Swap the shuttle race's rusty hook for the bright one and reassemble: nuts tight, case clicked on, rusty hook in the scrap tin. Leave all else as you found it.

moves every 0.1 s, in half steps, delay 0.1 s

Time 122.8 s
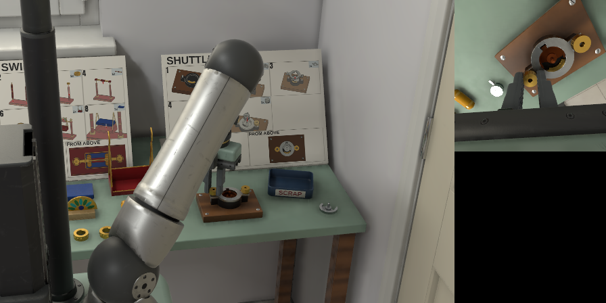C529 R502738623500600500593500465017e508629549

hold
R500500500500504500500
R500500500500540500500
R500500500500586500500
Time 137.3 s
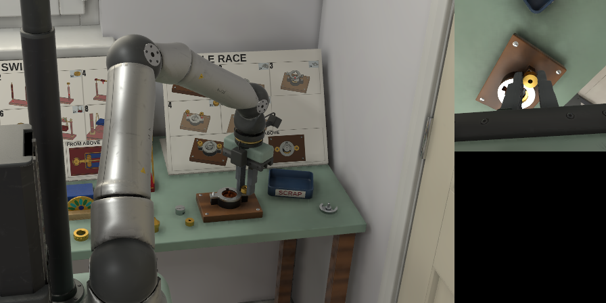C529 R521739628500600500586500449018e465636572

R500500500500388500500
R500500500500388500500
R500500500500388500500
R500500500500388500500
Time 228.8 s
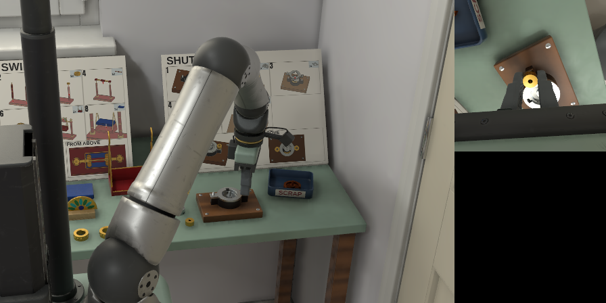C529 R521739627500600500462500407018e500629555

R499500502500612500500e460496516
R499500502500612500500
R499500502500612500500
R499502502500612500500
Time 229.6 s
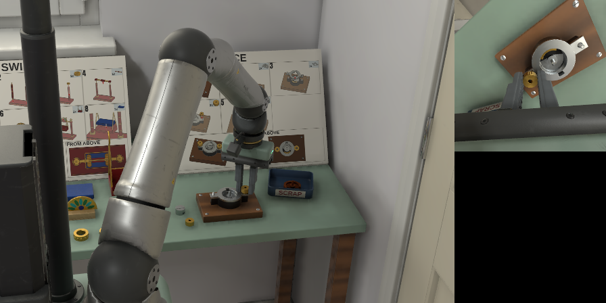C529 R521739627500600500414500551018e486629561

R502502501500612500500e462506520
R502502501500612500500
R502502501500612500500
R502502501500612500500
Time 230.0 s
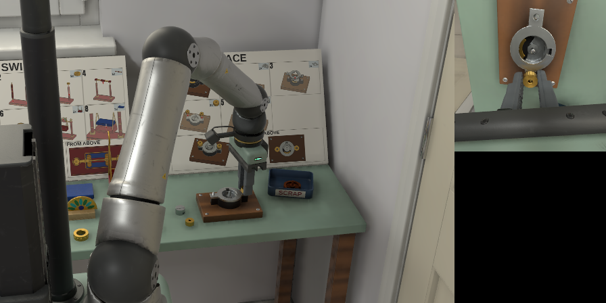C529 R521739627500600500483500599018e478630565

R500502500500612500500
R500502500500614500500
R500502500498602499500
R500502500498560499500
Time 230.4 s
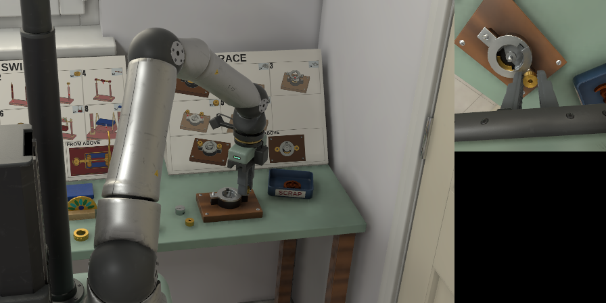C529 R521739627500600500563500578018e471632568

hold
R500502500500502500500
hold
R500502500500506500500
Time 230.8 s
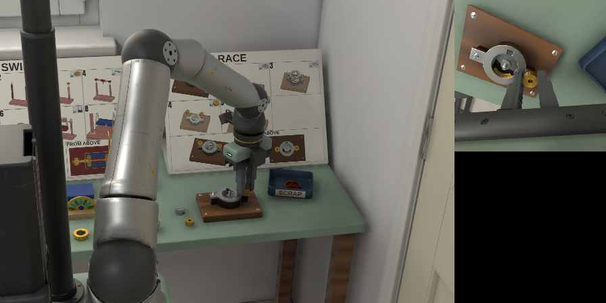C529 R521739627500600500575500566018e471633569

R500502500500530500500
R500502500500556500500
R500502500500566500500e477514512
R500502500500568500500
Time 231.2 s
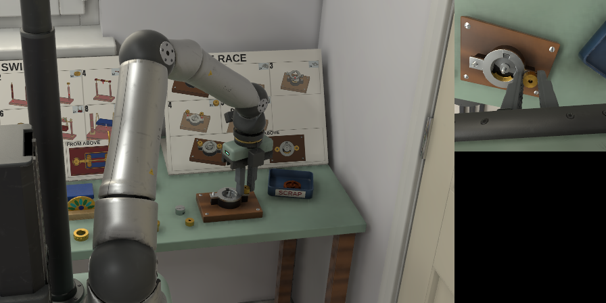C529 R521739628500600500591500543018e468634570

R500502500500568500500
R501502498500564500500
R500502500500548500500
R500502500500532500500
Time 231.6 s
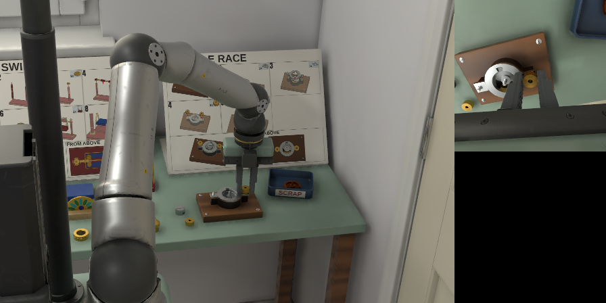C529 R521739627500600500600500496018e464637572

R500502500500524500500
R498502499500522500500
R500502500500524500500
R500502500500524500500
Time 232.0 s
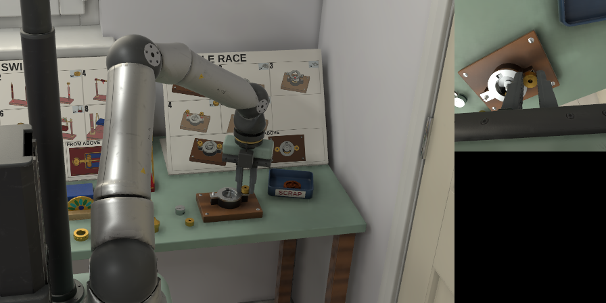C529 R521739628500600500598500478017e463637573

R500500500500524500500
R498500499500524500500
R498500499500524500500
R500500500500494500500
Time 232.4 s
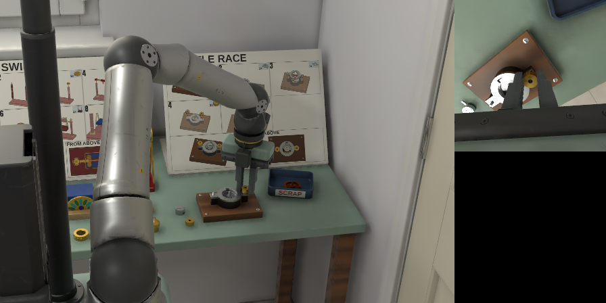C529 R521739628500600500593500462017e462638573

hold
hold
hold
hold
R500500500500522500500
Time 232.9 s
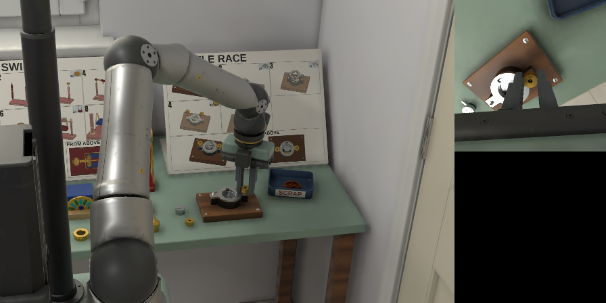C529 R521739627500600500594500466017e462638573

R500500500500542500500
R500500500500534500500
R500500500500514500510
hold
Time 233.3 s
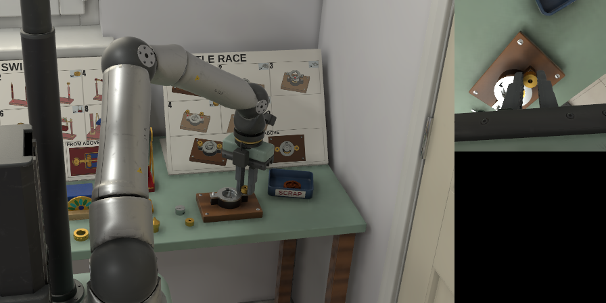C529 R521739627500600500586500449023e461639574

R500498500
R500484500500500500500
R498470499500492500500
R492468494500462500500
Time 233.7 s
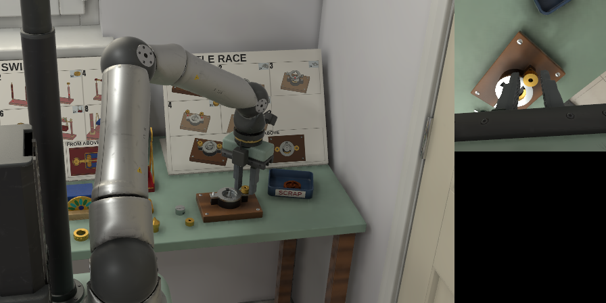C529 R521737628500600500586500449027e461637572

R481474489500430500504
R468486479500412500500
R458494473500404500500
R450498469500398500500
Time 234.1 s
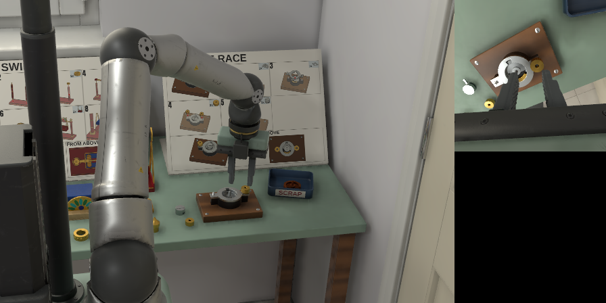C529 R515732624500600500600500501031e462628564

R447500466500394500500e497462456
R446500465500392500500
R444500467500390500500
R447504466499390502500
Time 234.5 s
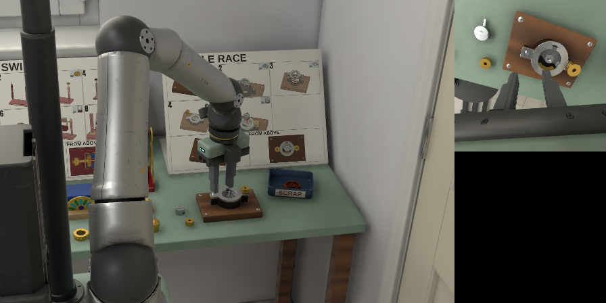C529 R504732617500600501568499573031e462620554

R449510468497390500500
R455516470498388499500
R461522475500388500500
R473530483499392502500
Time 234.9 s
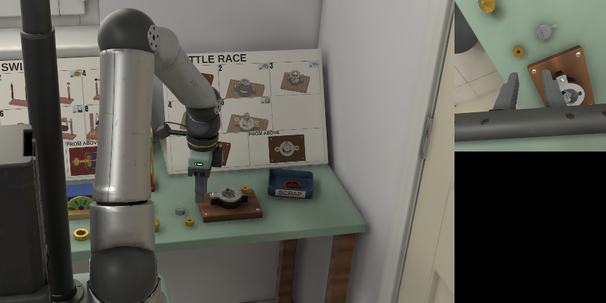C529 R493735610501600500489500599031e465616548

R481532489499396502500
R489528494500398500500
R495524496500402500500e520506507
R498518499500408500500e520506507
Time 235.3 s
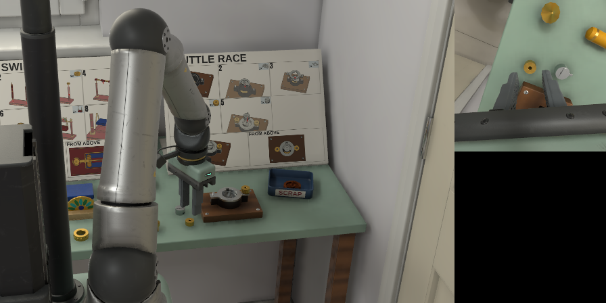C529 R489741608500600500421500561031e471617549

R498512499500418500500e522504502
R501506498500450500500e514502502
R500502500
hold
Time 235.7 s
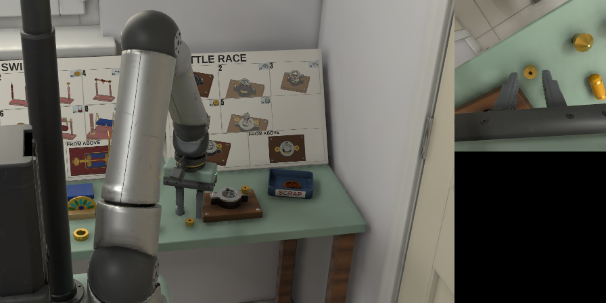C529 R489744607500600500402500517031e473617549

hold
R500514500500500500496
R500528500
R500530500
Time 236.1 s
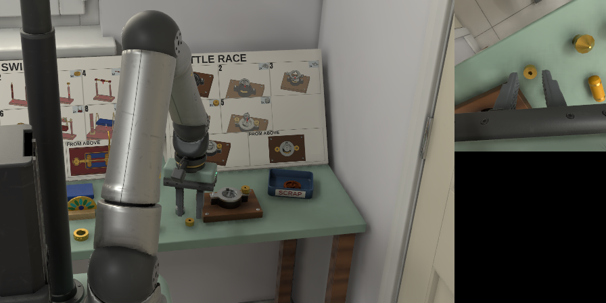C529 R489746607500600500401500517027e474619551

R500522500
hold
R500502500
R501500498500500500472
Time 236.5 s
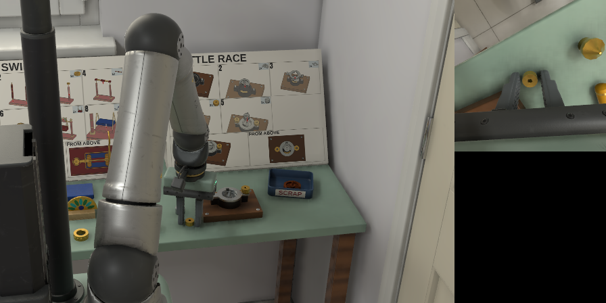C529 R489750608500600500402500517027e474620553

hold
R500500500
hold
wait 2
R500486500500494500500
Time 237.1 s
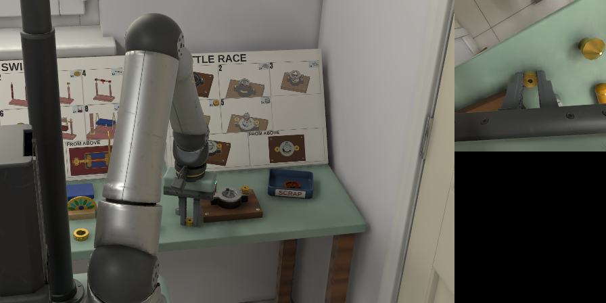C529 R489750607500600500402500517018e474620553

R500474500500484500500
R502468501500456500500
R503468503499428502500
R506464508499412502500
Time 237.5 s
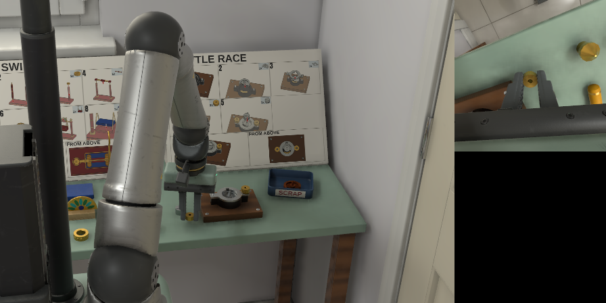C529 R489744608500600500400500493018e477617548

R510464513500406500500
R516466521500402500500
R524468528500398500500e526502493
R528476531500396500500e530508502
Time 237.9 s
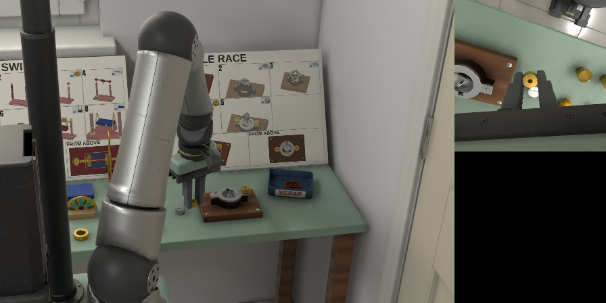C529 R492736611500600500431500428018e483616545

R527484536500394500500e538512508
R529492534500392500500e541516510
R524496530500392500500e539518509
R521498525500394500500
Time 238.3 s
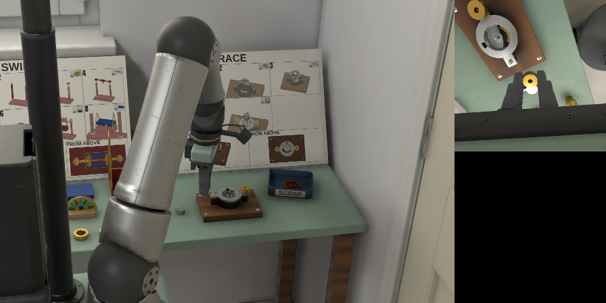C529 R498733619500600500506499400018e491620547

R518502523502398501500
R514508517502400501500
R509510510500404500500
R503510505500410500500
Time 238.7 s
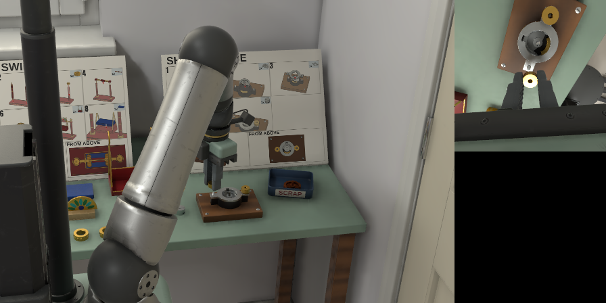C529 R502734623500600500574500433018e500624549

R503508503500422500500
R502504501500454500500
R500500500500484500500
hold
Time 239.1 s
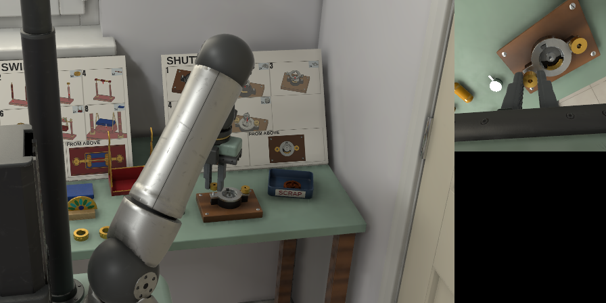C529 R502735623500600500596500473018e504626548

hold
R497508500
R497516500
R499516502
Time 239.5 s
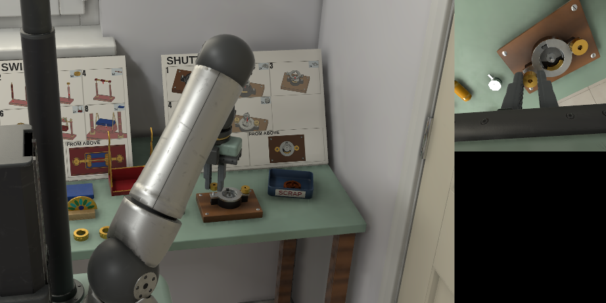C529 R502736623500600500596500474018e505627549

R500512500
R500508500
hold
hold
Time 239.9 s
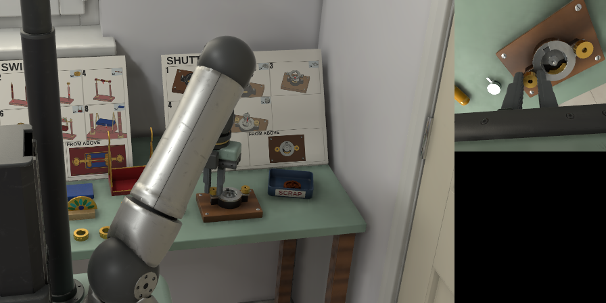C529 R502738624500600500596500474017e505627550

R500504500500548500500e478492505
R498504499500598500500
R498504499500616500500
R498504499500618500500
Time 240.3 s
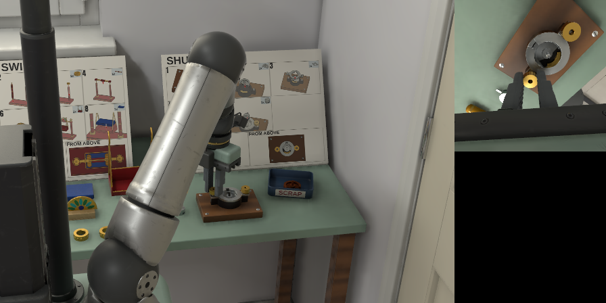C529 R502738623500600500566500425017e499625551

R498504499500618500500
R498504499500618500500
R497504500500618500500
R497504500500618500500e459496515
